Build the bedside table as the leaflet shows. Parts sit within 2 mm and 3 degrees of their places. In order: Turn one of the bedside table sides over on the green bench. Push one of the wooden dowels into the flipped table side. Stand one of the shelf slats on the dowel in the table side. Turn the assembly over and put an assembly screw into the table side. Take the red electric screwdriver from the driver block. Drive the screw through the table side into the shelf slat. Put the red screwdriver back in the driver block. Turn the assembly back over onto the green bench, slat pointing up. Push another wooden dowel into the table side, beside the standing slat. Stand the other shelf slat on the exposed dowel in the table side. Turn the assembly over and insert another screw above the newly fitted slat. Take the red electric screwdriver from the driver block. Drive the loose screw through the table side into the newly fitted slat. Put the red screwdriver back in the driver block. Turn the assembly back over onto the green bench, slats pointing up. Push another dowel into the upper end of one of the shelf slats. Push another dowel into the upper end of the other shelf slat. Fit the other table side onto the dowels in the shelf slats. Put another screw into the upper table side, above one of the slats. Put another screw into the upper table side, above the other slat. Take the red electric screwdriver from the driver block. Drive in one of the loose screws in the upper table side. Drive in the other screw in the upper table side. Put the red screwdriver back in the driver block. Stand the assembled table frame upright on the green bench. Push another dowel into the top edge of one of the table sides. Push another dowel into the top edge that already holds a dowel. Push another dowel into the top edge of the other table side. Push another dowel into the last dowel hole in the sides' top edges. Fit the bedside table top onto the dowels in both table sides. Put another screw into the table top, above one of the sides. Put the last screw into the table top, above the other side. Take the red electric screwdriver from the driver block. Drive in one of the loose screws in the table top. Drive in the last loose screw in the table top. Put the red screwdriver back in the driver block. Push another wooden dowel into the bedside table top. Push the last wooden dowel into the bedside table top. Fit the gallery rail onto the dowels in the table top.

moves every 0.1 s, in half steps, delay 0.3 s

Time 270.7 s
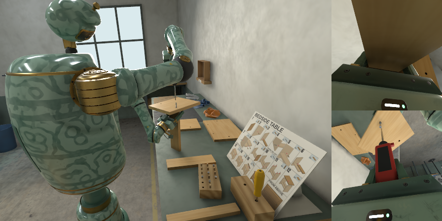C519 R509537512496587549400500492042e512522421 L513593518567452557434499575076e444559508

hold
hold
R501508496
R502516494
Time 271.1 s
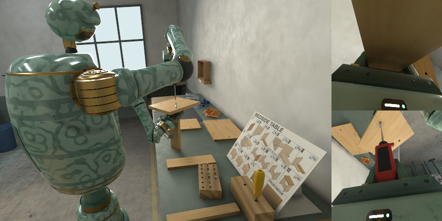C519 R509536512496587549400500492042e512522421 L513593518566452557434499575076e444559508

R503516497
R502510501
R499508504
R499506504
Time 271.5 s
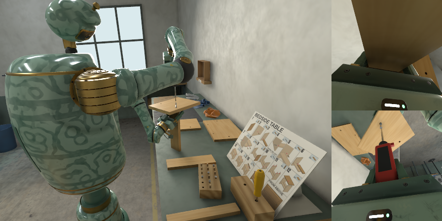C519 R510539512496587550400500491042e513524420 L513593518567452557434499575076e444559508

R499508502
R498512499
R499514502
hold
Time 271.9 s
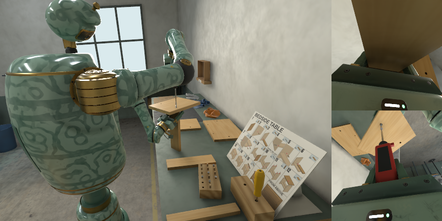C519 R510541512496587549400500491042e513525420 L513593518566452557434499575076e444559508

R499512504
hold
R499514502
hold
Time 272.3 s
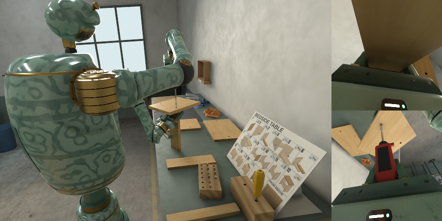C519 R510541512496587549400500491042e513525420 L513593518567452557434499576076e444559508

hold
hold
R501512504
hold
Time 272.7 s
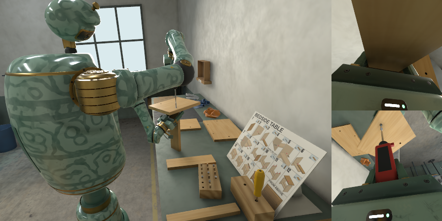C519 R510542512495587549400500491042e513525420 L513593518567452557435499576076e444559508

hold
hold
hold
hold
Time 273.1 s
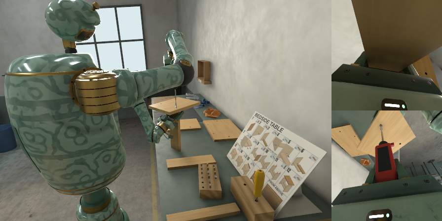C519 R510542512495587549400500490042e513525420 L513593518567452557435499576076e444559508

R499508502503502499500
hold
R501508503
hold
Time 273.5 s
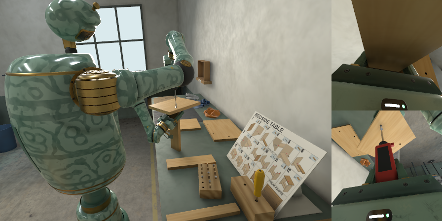C519 R510543512495587549400500490042e513526420 L513593518567452557435499576076e444559508

R501508503
hold
R501508503
R501508503
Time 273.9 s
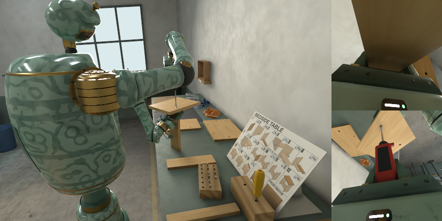C519 R510544512495587549401500490042e513526420 L513593518567452557435499576076e444559508

hold
R501508503
R501508503
R501508503
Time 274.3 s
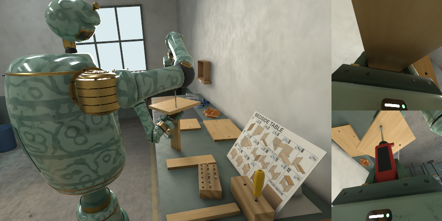C519 R509544512495587549401500489042e513527420 L513593518567452556436499576076e444559508

R501508503
R501510503
hold
R503510503
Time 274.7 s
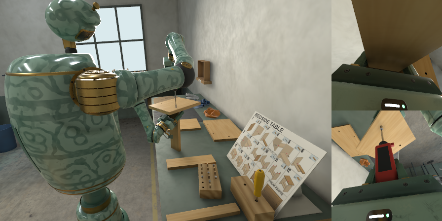C519 R509545512495587549401500489042e513527420 L513593518568452556436499577076e444559508

R503510503
R501510503
R501510503
hold
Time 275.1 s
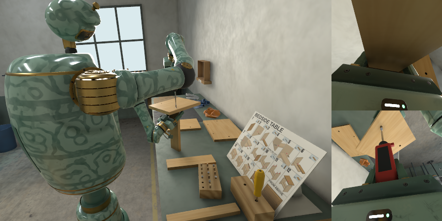C519 R509545512495587549401500489042e513528420 L513593518568452556436499577076e444558508

hold
hold
hold
hold
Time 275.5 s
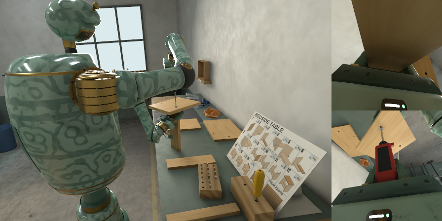C519 R509546512495587549401500489042e514528419 L513593518568452556436499577076e444558508

R501506503
hold
R501506503
R501508503
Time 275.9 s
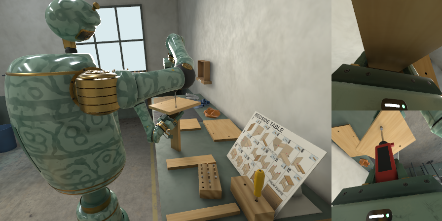C519 R509546512495587549401500488042e514528419 L513593518568452556436499577076e444558508

hold
R502508501
R503510503
R503510503
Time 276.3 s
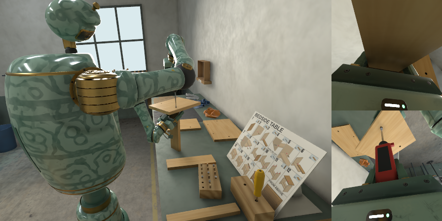C519 R509546512495587549401500488042e514529419 L513593518568452556436499577076e444558508

hold
R501510503
R501512503
R503512503
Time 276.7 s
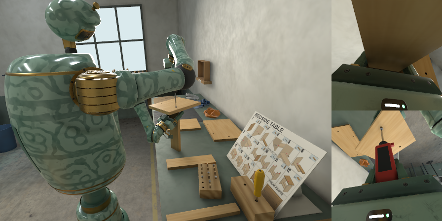C519 R509547512494587549401500488042e514529419 L513593518568452556436499577076e444558508

R503514503
hold
R503514503
R503516505
